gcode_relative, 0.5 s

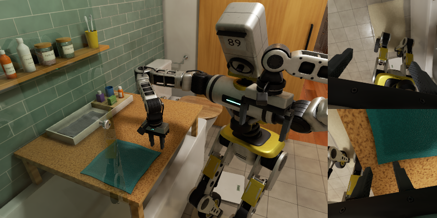R 323 -240 56, -4 -2 -100, 36 -93 0, 40. L 260 176 315, 0 0 -100, 0 -100 0, 110. Base. Camera 816 389 689, -57 -66 -49, -74 67 -4

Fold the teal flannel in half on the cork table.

T1 G91 G1 X1.9 Y0.8 Z-12.1
